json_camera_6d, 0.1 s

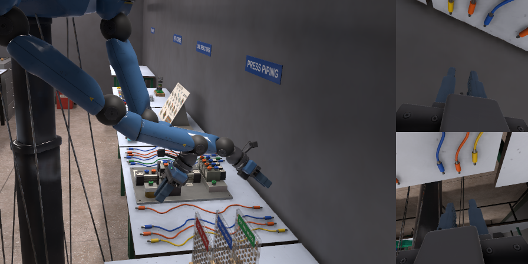R -135 225 1311, -59 80 9, 25 30 -92, 24. L 264 198 1453, 74 63 23, -26 -4 96, 24. Base. Camera 1559, 7 -95 -29
{"right": {"position": [-0.135, 0.225, 1.311], "rotation": [0.763, 0.523, 0.379, 0.253, 0.298, -0.921], "gripper": 0.024}, "left": {"position": [0.264, 0.198, 1.453], "rotation": [-0.620, 0.773, -0.133, -0.260, -0.043, 0.965], "gripper": 0.024}, "base": [0.000, 0.000, 0.000]}

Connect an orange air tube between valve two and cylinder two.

{"right": {"position": [-0.136, 0.240, 1.317], "rotation": [0.763, 0.524, 0.378, 0.253, 0.297, -0.921], "gripper": 0.024}, "left": {"position": [0.263, 0.214, 1.459], "rotation": [-0.621, 0.772, -0.133, -0.261, -0.044, 0.964], "gripper": 0.024}, "base": [0.000, 0.000, 0.000]}
